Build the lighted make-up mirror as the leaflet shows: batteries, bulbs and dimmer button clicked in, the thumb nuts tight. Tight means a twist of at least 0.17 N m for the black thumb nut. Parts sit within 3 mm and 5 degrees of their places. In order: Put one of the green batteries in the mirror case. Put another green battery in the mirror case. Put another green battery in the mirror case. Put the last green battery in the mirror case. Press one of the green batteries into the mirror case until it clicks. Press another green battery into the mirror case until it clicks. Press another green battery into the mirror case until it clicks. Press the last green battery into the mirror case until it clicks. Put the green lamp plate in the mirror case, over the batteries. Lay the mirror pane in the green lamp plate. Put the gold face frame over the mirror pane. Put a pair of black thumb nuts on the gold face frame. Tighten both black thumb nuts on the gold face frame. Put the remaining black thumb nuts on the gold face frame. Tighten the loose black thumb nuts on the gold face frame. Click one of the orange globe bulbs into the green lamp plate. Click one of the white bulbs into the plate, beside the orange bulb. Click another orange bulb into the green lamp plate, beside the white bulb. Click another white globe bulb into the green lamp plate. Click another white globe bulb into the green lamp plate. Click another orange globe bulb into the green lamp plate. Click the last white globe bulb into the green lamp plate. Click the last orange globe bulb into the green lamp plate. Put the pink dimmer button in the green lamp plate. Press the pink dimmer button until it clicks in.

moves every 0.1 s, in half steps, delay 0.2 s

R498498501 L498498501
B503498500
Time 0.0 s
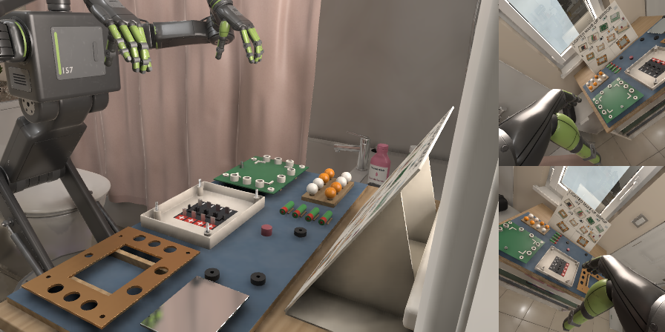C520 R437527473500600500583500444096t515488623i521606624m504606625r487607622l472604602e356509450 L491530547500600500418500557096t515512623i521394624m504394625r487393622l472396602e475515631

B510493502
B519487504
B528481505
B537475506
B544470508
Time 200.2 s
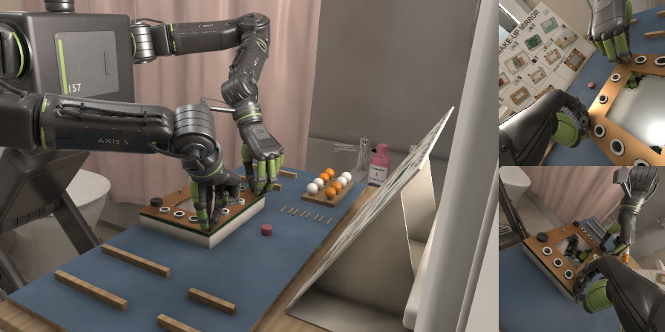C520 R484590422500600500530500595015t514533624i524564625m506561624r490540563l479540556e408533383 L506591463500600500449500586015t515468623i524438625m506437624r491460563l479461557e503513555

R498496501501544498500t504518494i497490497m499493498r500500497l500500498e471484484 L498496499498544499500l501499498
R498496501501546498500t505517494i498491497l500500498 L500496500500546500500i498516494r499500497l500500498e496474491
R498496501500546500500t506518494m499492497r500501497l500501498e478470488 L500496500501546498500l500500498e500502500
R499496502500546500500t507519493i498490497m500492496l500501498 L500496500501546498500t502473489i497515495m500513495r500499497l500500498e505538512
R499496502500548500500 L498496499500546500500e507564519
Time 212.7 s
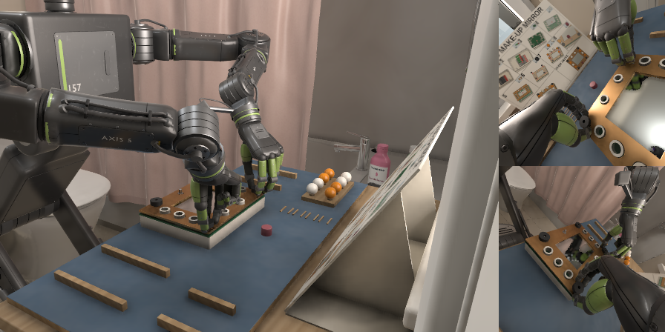C520 R485590422500600500522500598020t515529624i524565626m506563625r490540566l479540560e410530384 L506591463500600500442500581020t515470625i524436626m506435626r490459566l478461559e503524558

R498498501498522499500t502521493i498486496m500490496r500500497l500500497e486488490 L500496500500520500500m499515494r500500497l501499497
R498498501498538499500t503529488i497482494m499486493 L500496500500536500500i498515495r500500497
R496498499500552500500r500500497 L499496502500550500500l500500498
R498498499501560498500t505530488i497483494m499486494r500500497l501501498 L500496500500556500500t499475490i499514495m500512495r500500497l500500498
R498498499501562498500t508529488l501501498e469468485 L498496499500558500500t497474489i498515495l500500498e502494501
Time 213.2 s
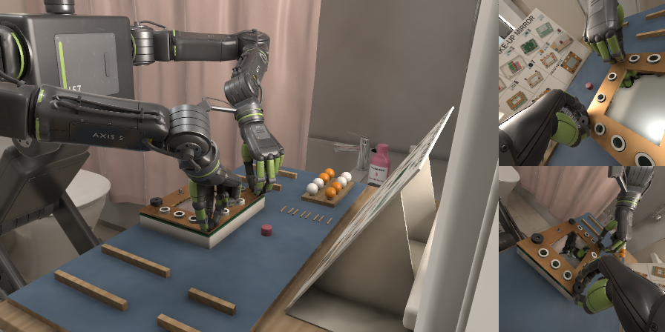C520 R485590422500600500538501592015t514532624i524563625m506560625r490540563l479540557e407528382 L506591463500600500456500590015t518467624i523437625m505437625r490460562l479460556e503524560

R499498498498564499500t510527489i498485495m500487494r500500497l501501498e486476492 L496496501498560499500t494473488i498516494r500499497l500499498e502496494
R499498498498562499500t512523492i498488496m501489495l500500498 L496496499498560499500t493475490i498516495m501509496l500499498
R496496501500548500500t512517495i497490497m501494497r500501497l500500498e494458498 L496496499500548500500t492476490i497515495r500499498
R496496501500532500500t513512497i497493498m501497499l500500498 L494496498500530500500t492478491i497514495m501506497l500499499
R498498501500516500500t513507498i497494498m500497499r500501498l500500498 L492496500500516500500t491480492m501505498r499499499l500499499
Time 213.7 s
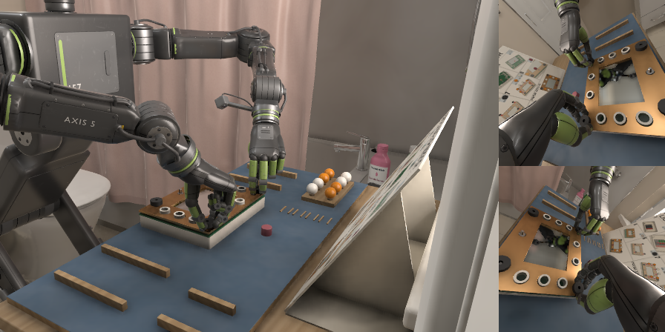C520 R484590422500600500582500558011t508534623i526561625m505558624r490540560l479541554e399522378 L507591463500600500507500600013t521466624i525436625m505440624r490459558l479459552e503523560

R496498501500506500500t511505499i498495498m500498499r500501498l500501498 Lt490481492i498513495m501503498r499499499
Rt510503500i498496499m500499500l500501499 Lt490482493i498513496
Rm500498499r499501500 Lt489482493m501503498r500499499
R496498501500498500500t508504499l500500501 L494496500500500500500t494486495i499510497
R496498501500484500500t502502499i500498499m500499499r500500501 L492496500500484500500t498495499i499504499m500501500
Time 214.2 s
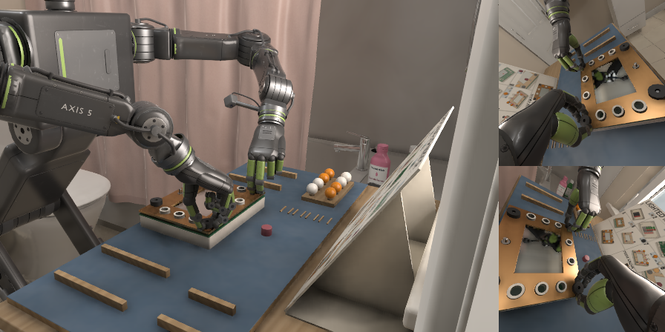C520 R484590421500600500589500545014t509532623i525562625m506560625r490541556l478541551e399517378 L507591463500600500520500598014t520467624i524436625m505441624r490458556l478458551e503524559

R496498501500470500500t499500500i500501500m500501500r501500500l500499500 L492496500500470500500t501501500i500499500m500499500r500501500
R496496501500466500500t499497500i500503500m500503500l500500499 L492494500500468500500t501503500i500497500m500497500
R496492501500470500500t500495500i500505500m500505500 L494490500500472500500t501504500i500495500m500495500
R498478501500482500500t503490500i499510499m500513500r499500503l501499503 L498474501500482500500t499512500i500489500m500486501r500501502l500502504
R494462500t505492501m500512500r499499504 L507460504501492498500t497513500i499492500m501486501r500501506l500501503
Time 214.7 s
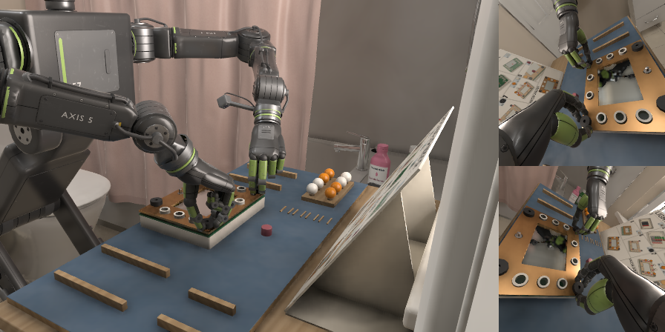C520 R484590421500600500580500560017t508531623i525565626m506562625r491542557l478541552e399521378 L506591463499600499503501600019t519470624i524434625m505438624r490458556l478458551e503521560

R480450484500506500500i499504500m500508500l501498504e473470493 L540460511501496498500t497508500m501491501r500501505l501502506
R461448469500514500500t503498501m500501500r500499505l500499504e448466486 L572472516500494500500m501498500l501500503e500498506
R444454455500522500500m500498500r500499505l500499504e425476479 L594484522502492501500t499500500r500500502l500500503
R436460445500524500500t502500500r500500504l500500504e414476482 L604488520500492500500t499499500r500500502l500500502
R430474444499524502500t501500500r500500502l501500502e412486488 L604504522500490500500r500500502
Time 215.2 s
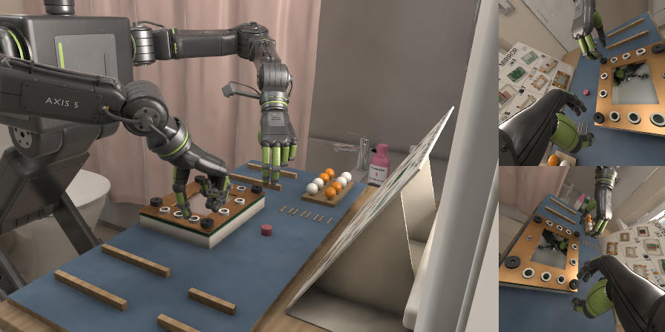C520 R480581418500600500578500563038t513521624i524573625m506575625r490540562l479539556e393517376 L515583465500600500493500600043t516482624i523424625m506424625r490460562l479460556e502519563

R435472449499524502500 L601504524500490500500r500500502
R450472461500518500500 L594508520501492498500r500500502l500500501
R464484472500512500500 L580528518501494498500r500500502e506522464
R481492485 L551538512501496498500
R493496496499502502500 L521538506l501501501
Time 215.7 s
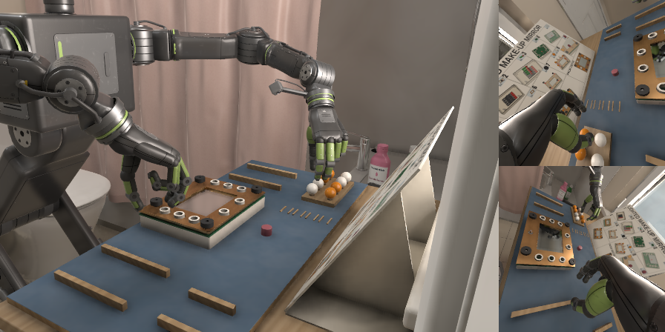C520 R463573404501600500589499545037t515521624i524573625m506573625r490540566l479539559e370514373 L542583470499600500485500599042t515481624i523424625m506425625r490460565l478460559e503524559

L501524502
hold
hold
hold
L500508500t500494500i500506500m500506500
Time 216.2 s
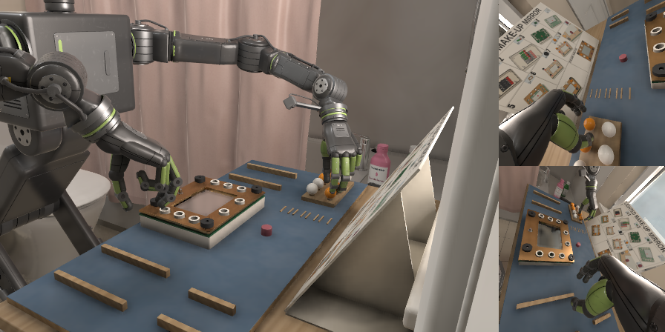C520 R461572402500600500591500542037t515521624i524573625m506573625r490540566l479539559e367513373 L549591471500600500483500599042t515481624i523424625m506425625r490460566l479461560e503528555

L500518500t500488500i500512500m500512500
R499498502 L500520500t500489500i500512500m500512500
L499512502t500499500i500501500m500501500
L498504501t500492498i500504499m500504499r500500499l500499498
L498500501t501483495i499508497m499508497r500500497l500500497
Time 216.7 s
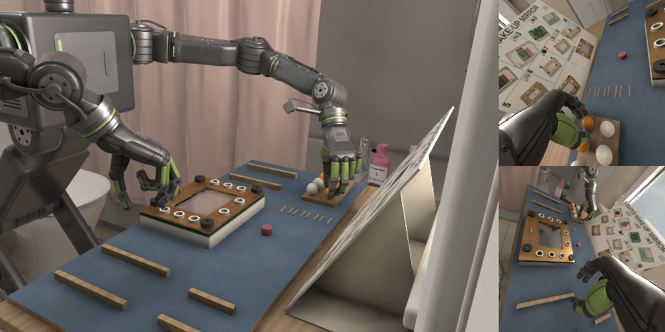C520 R461572402500600500591500542037t515521624i524573625m506573625r490540566l479539559e367513373 L550594471500600500483500598020t515471624i523436626m506436625r490460566l479461560e503530554

Lt502478493i499512497m499512496l501500497
Lm500509496r500500497l501500497
L498494501t502480493i498512497m500509496r500500497
L498486501m500510496r500500497l500500498
L498468501r500500497l500500498
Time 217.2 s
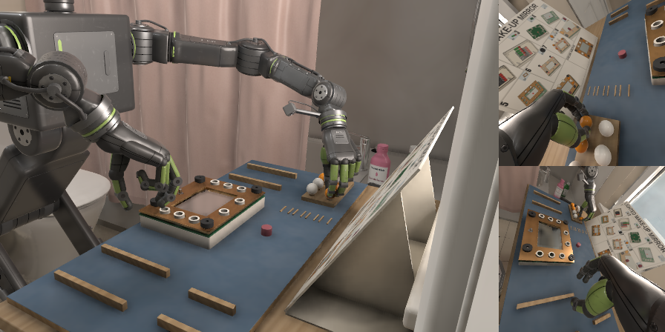C520 R461572402500600500591500542037t515521624i524573625m506573625r490540566l479539559e367513373 L549595471500600500483500598016t515468623i524436625m506437625r490460563l479461556e503530554

L492452498t503480493r500500497l500500498
L466444489501504498500
Re502498501 L436446476500508494500r500499498l500499498e500458516
L411466467500512492500
L400486464502514492500
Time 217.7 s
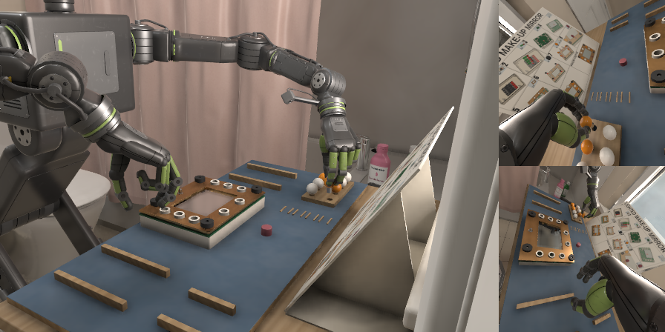C520 R461572402500600500591500542037t515521624i524573625m506573625r490540566l479539559e367513373 L546586470501600500484500599016t514468624i524437625m506437625r490460559l479461553e503525556

L395498461502514492500r499499499l500499499
L395498461500514494500
L394498463500514494500e501478480
Re501506498 L394498463500514492500t504480493r500499499l500499499e501474467
L395498461498514491500e502482463
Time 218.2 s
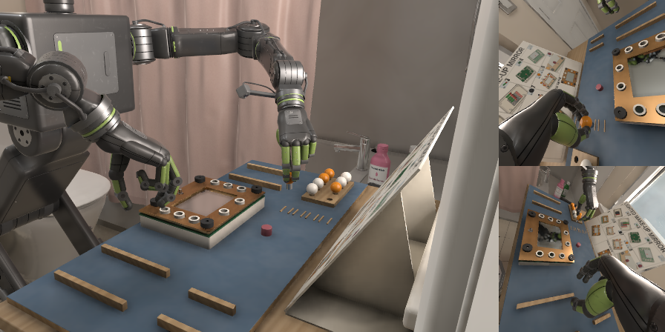C520 R461572402500600500591500542037t515521624i524573625m506573625r490540566l479539559e367513373 L518582459509600500497500600016t515468624i524437625m506437625r490459557l478459551e503516556

L396500463500514494500e501490457
L396496463500514494500e500490448
L396498463498514491500
L396500463498514491500
L396498463498512493500
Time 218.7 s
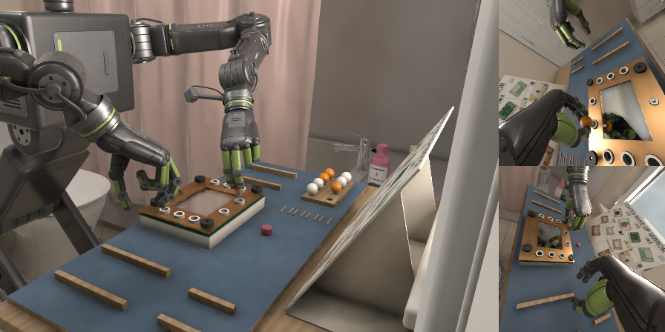C520 R461572402500600500591500542037t515521624i524573625m506573625r490540566l479539559e367514373 L493582449516599499509500600016t515468624i524437625m506438625r490458556l478458551e503513546

L398498464498512493500
L403500467498512491500
L426504475500510494500e486504438
L450504484499508498500e486502455
L477502494
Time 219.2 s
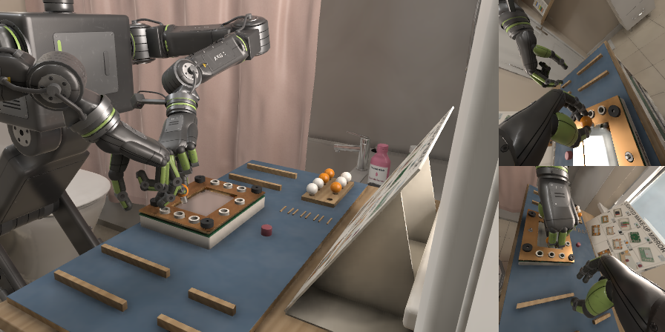C520 R461572402500600500591500542037t515521624i524573625m506573625r490540566l479539559e367514373 L465582439524597495521500598016t515468624i524437625m506438625r490458556l478458551e501515528

hold
hold
hold
hold
hold
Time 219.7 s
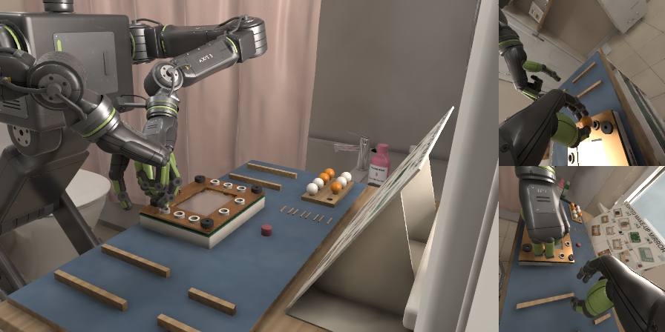C520 R461572402500600500591500542037t515521624i524573625m506573625r490540566l479539559e367514373 L459583437524597493525500597016t515468624i524437625m506438625r490458556l478458551e500515522

L501498502
hold
hold
L499498504501500498500
hold
hold
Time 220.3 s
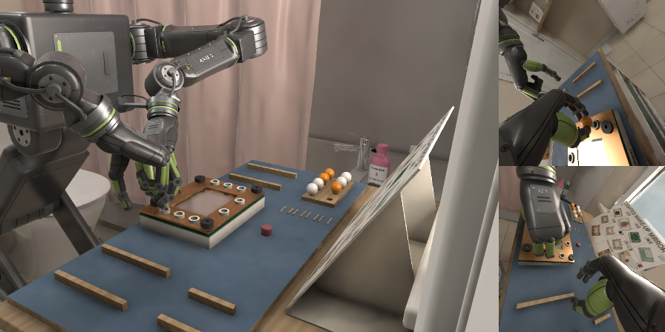C520 R461572402500600500591500542037t515521624i524573625m506573625r490540566l479539559e367514373 L459583437525597493525500597016t515468624i524437625m506438625r490458556l478458550e500515522

L497500503
L495502505
L495504505
L496504505
L499504504499500502500
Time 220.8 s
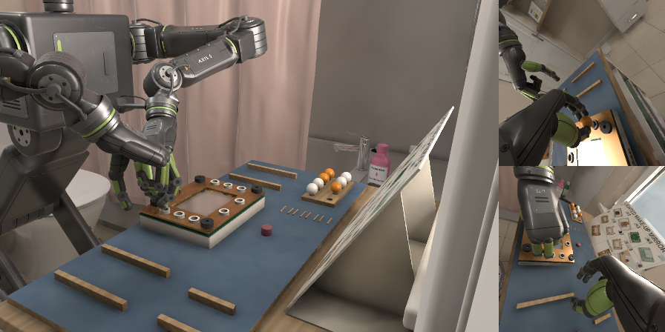C520 R461572402500600500591500542037t515521624i524573625m506573625r490540566l479539559e367514373 L458584437525597494525500597016t515468624i524437625m506438625r490458556l478458551e500516522

L501504502502500509500
L506504502505500518500
L510504501507500527500
L513504499506500531500
L512504501505500528500
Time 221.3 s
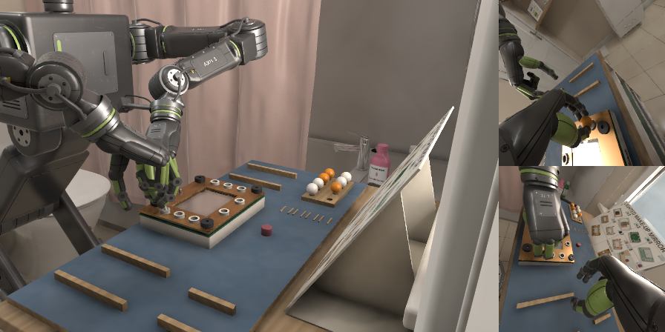C520 R461572402500600500591500542037t515521624i524573625m506573625r490540566l479539559e367514373 L459585437516599496525500597016t515468624i524437626m506437625r490458556l478458550e500516523

L508500502504500516500
L501498502501500504500
hold
hold
hold
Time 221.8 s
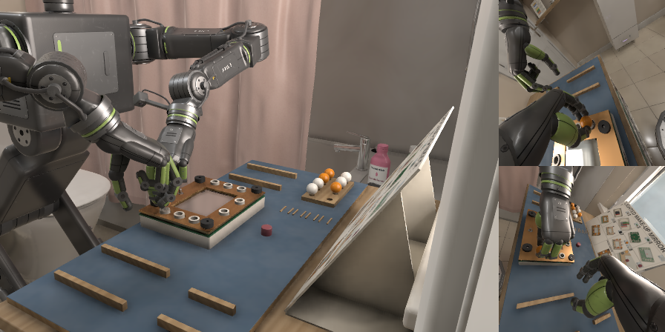C520 R461572402500600500591500542037t515521624i524573625m506573625r490540566l479539559e367514373 L460586437500600500525500597016t516468624i524437626m506437625r490458556l478458550e501518526

Lt502481494i498512496r500499500
L499502502t503479492i498513495m499511495
L499512502t503478492
L499520502i498513495
L499522502
